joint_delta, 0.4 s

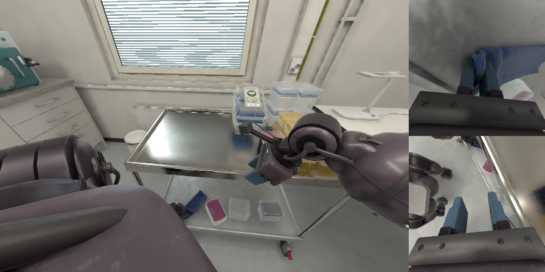R joints 97 26 -65 108 -98 74 -16, 498 167 963, -10 42 -90, 91 41 8, 36. L joints 20 13 30 35 50 -21 34, 393 476 323, 41 8 -91, 89 18 42, 13. Torso joints 151. Camera 237 67 1267, 51 62 -60, 77 -64 0

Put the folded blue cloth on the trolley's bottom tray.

L468478507580412466582533
